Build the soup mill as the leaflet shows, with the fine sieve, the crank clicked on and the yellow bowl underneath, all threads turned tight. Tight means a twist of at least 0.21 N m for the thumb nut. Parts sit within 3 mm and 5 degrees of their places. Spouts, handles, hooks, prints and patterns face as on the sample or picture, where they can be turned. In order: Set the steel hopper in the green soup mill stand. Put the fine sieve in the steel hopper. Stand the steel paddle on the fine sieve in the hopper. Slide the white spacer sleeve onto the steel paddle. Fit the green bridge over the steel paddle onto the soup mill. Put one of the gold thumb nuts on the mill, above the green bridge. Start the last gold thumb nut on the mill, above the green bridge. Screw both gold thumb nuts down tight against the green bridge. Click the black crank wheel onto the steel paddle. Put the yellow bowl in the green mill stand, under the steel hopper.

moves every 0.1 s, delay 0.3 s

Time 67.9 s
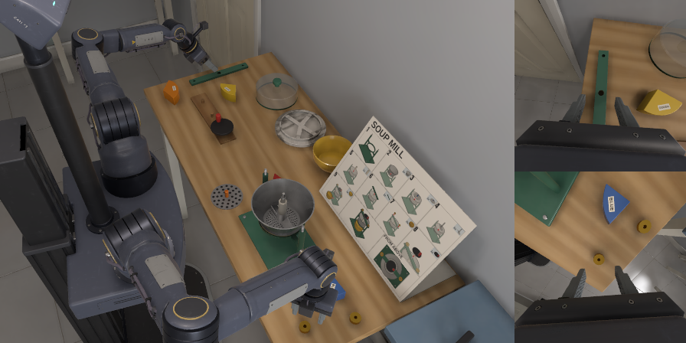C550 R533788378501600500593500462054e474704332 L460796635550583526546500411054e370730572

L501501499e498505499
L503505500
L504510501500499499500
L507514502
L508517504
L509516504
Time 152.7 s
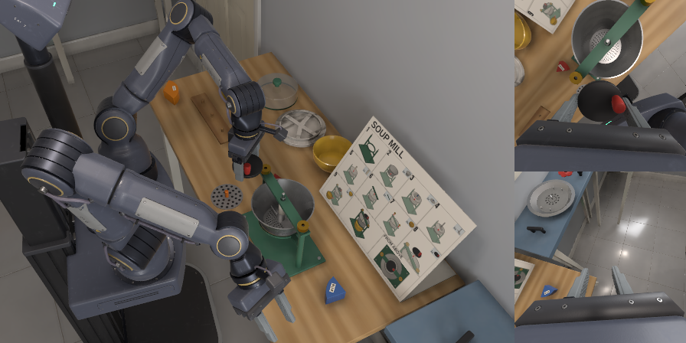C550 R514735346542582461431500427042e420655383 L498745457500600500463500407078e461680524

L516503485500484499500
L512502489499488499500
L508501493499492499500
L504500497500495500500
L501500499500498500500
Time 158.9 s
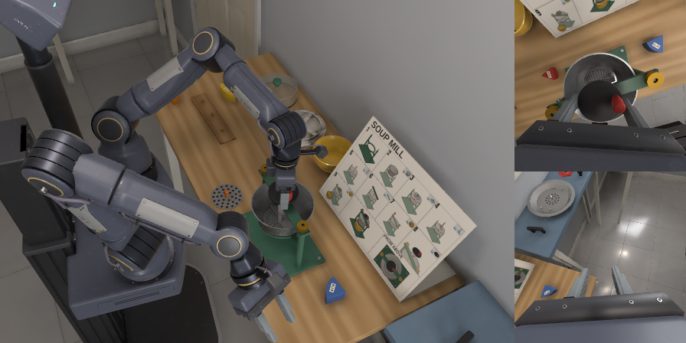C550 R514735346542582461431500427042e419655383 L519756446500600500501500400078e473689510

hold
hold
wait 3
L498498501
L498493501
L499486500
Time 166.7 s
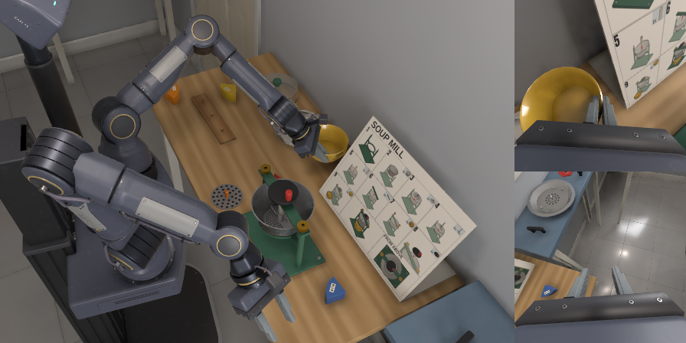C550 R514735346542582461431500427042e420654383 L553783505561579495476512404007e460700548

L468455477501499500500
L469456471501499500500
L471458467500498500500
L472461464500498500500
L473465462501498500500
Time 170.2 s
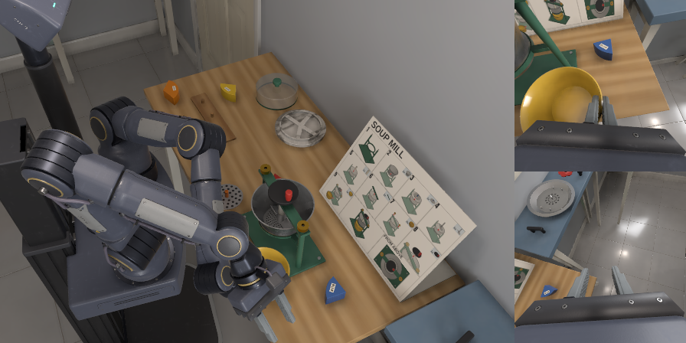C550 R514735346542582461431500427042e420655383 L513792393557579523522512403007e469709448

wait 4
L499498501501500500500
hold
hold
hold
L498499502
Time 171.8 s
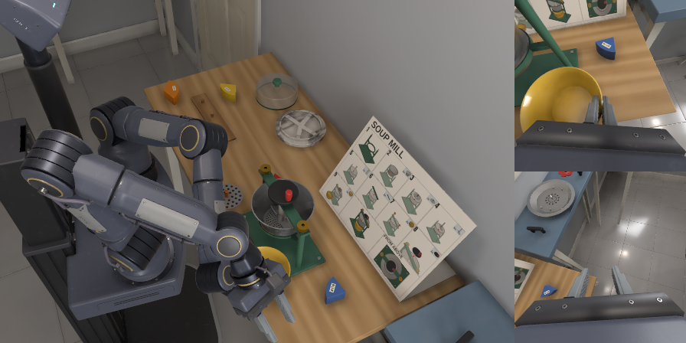C550 R514735346542582461431500427042e420655383 L513793395557579523522512403007e470709450

L503500532502499500500
L503500530
L502501526e507495520
L502501522
L501502515
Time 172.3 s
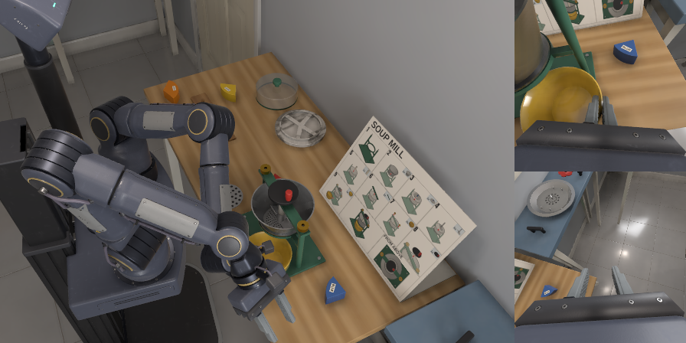C550 R514735346542582461432500427042e420655383 L516795412558578524522513403007e475703462

L500503509
L499503505
L499502502500500500500
hold
hold
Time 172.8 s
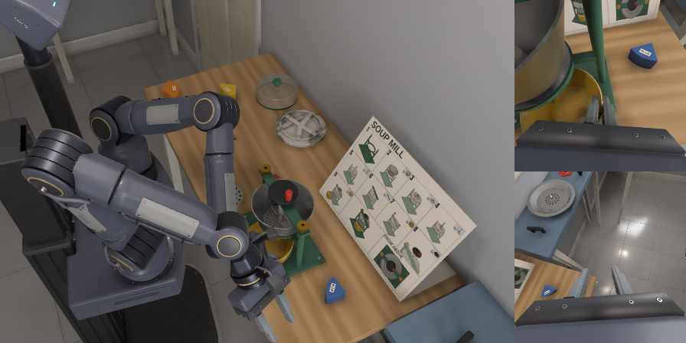C550 R514735346542582461431500427042e420654383 L517797420558578524522514403007e477703467

hold
L499501501500500500540
L499501501499500500540
L499501501499500500540
L499501501500500499540
L499500501500500499540
L499499500500500500540
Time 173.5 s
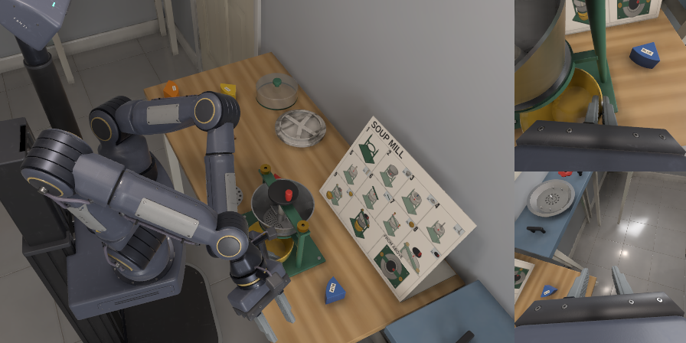C550 R514735346542582461431500427042e420654383 L517798420558578524522513403012e477703467

L499499500500500500534
hold
hold
hold
hold
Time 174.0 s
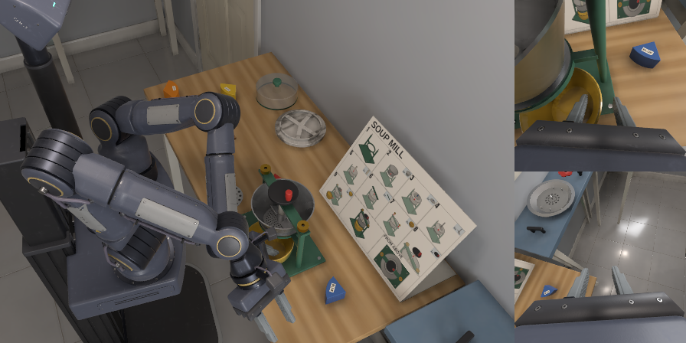C550 R514735346542582461431500427042e420654383 L517798420558578524522513403061e477703467

hold
L498498501
hold
L496495499
L493490497
L488485496
L485481495499498500500
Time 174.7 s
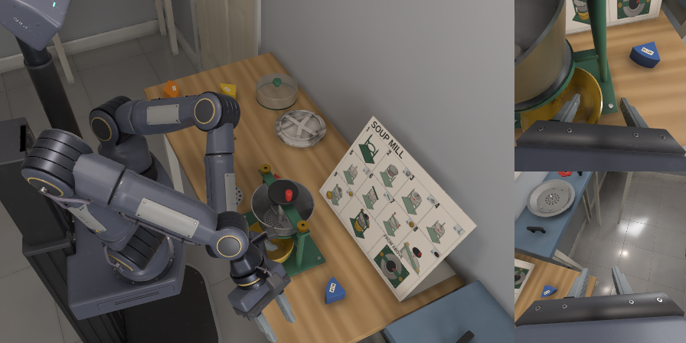C550 R514735346542582461431500427042e420654383 L517798420558578524522513403075e477703467

L484480495499494500500
L485481494498490500500
L485484494497486500500
L485487494496483500500
L485492495496481500500
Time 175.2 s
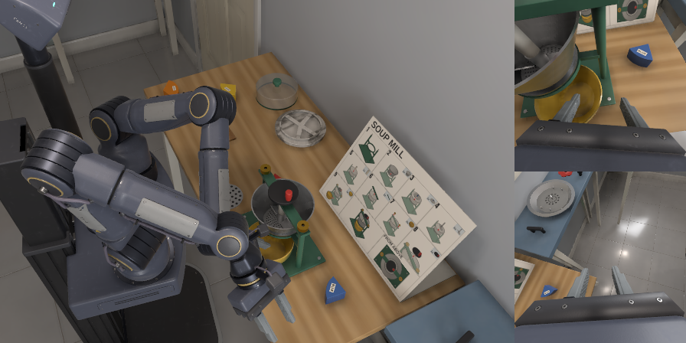C550 R514735346542582461431500427042e420654383 L511790418557578526527512405075e474698465

L485497497496480500500
L485503500497480499500
L486510503497480499500
L488517506497482499500
L491522509496484499500
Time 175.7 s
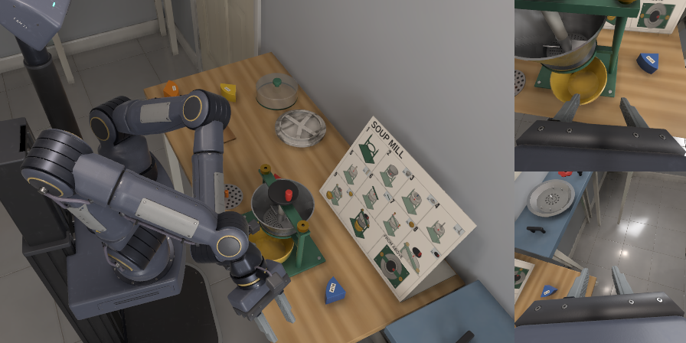C550 R514735346542582461431500427042e420654383 L503786415547580537555506417075e472699460

L493521510497487499500
L495517509498491499500
L497511506499495499500
L498506504
L499502502500499500500
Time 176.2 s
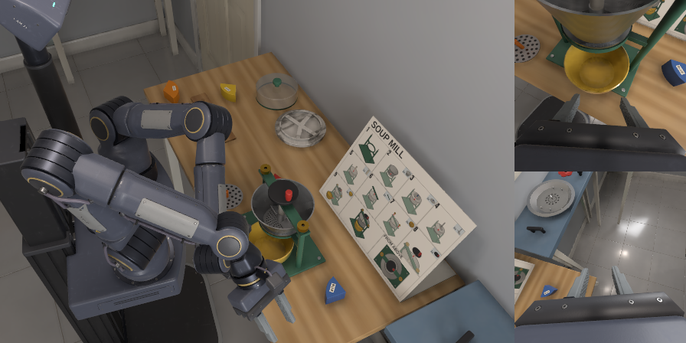C550 R514735346542582461431500427042e420654383 L499795418536582545577501436075e473704457

L499501501
hold
hold
hold
hold
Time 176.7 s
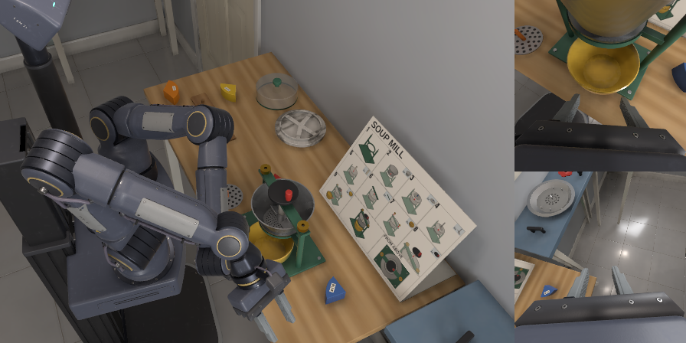C550 R514735346542582461431500427042e420654383 L498798420535582546579500439075e474705457

L500499501
L501499503
L502499505
L504499508
L507499510
L509499513
L510499515
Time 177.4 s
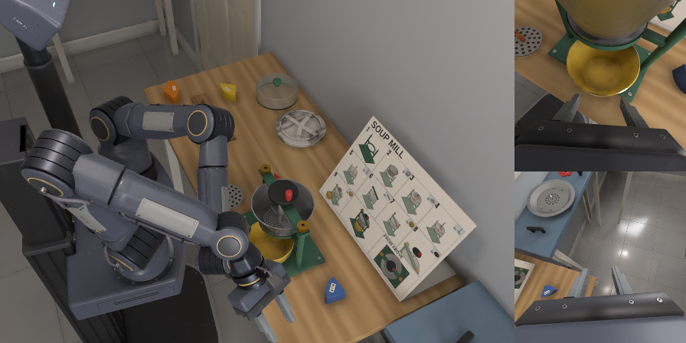C550 R514735346542582461431500427042e420654383 L500798421535582546579500439075e474705459

L511500517
L511500516
L510499515
L509499514
L507499513
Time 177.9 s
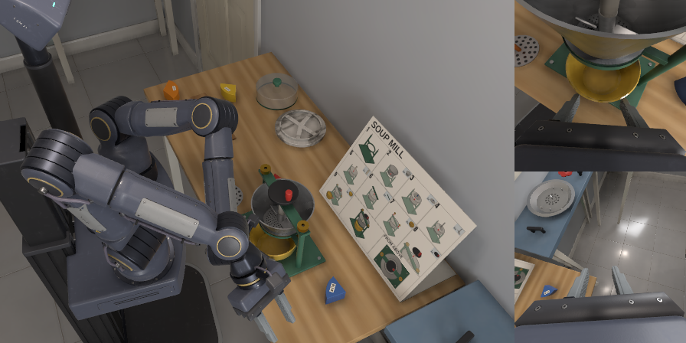C550 R514735346542582461431500427042e420654383 L505798428535582545579500439075e476704464

L506500511
L504499508
L503499505
L501499503
hold
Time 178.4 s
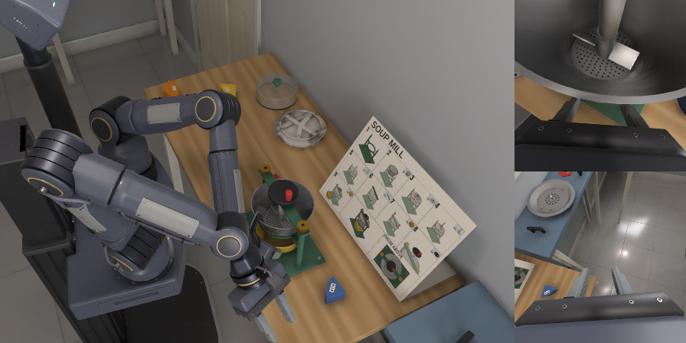C550 R514735346542582461431500427042e420654383 L509798434535582545579500439075e478703469

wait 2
L498499499
L497499497
L493497492
L489495488
L485488482
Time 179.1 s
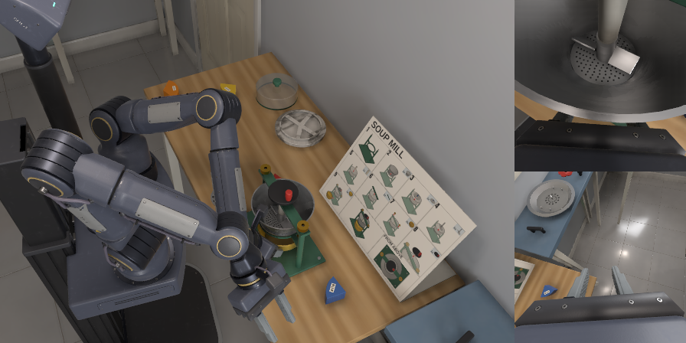C550 R514735346542582461431500427042e420654383 L510798434535582546579500439075e478703469

L483482479
L482473478e491491490
L483469481
L487470485
L491477490
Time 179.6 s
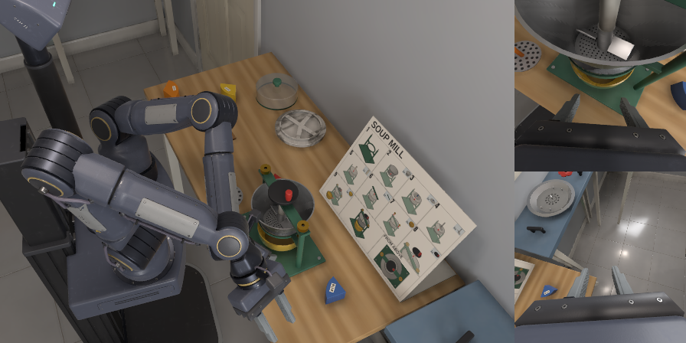C550 R514735346542582461431500427042e420654383 L503792426535582546579500438075e474700464

L494485494
L496492497
hold
hold
hold
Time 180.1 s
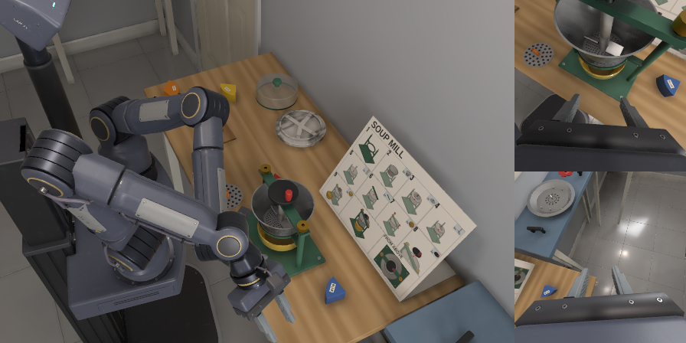C550 R514735346542582461431500427042e420654383 L498781420535582545579500439075e471696462

hold
hold
hold
hold
hold
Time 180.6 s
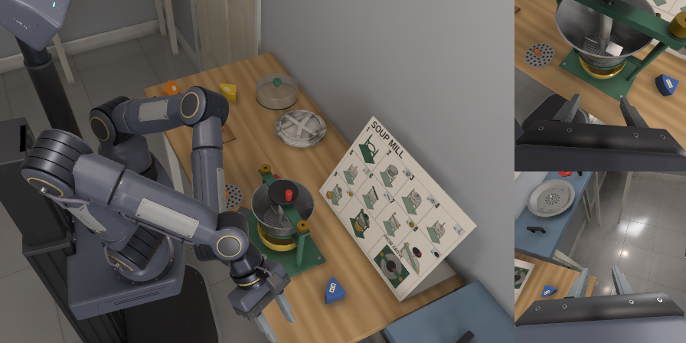C550 R514735346542582461431500427042e420654383 L498780419535582546579500439075e471696462

hold
hold
hold
hold
hold
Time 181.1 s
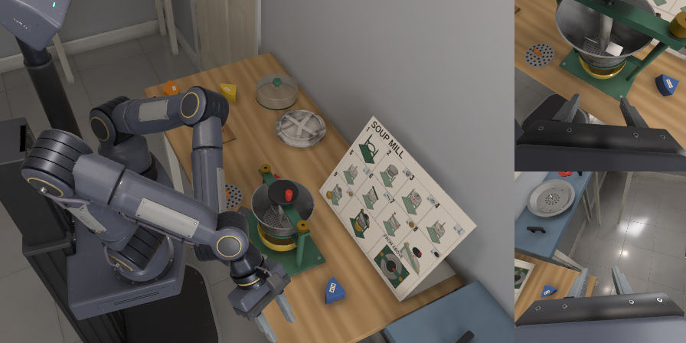C550 R514735346542582461431500427042e420654383 L498780419535582546579500439075e471696462

done
